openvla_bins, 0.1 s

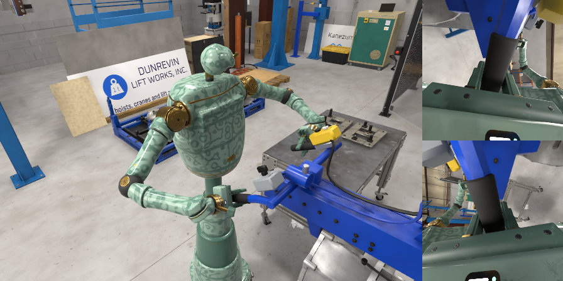R 121 210 1012, 80 -7 59, 12 99 -4, 34. L 419 47 1257, -55 66 -51, -59 -74 -33, 34. Base. Camera 1418, -4 -85 -52

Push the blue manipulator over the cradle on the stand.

126 126 129 128 128 128 0 126 127 129 128 128 128 0 128 128 128
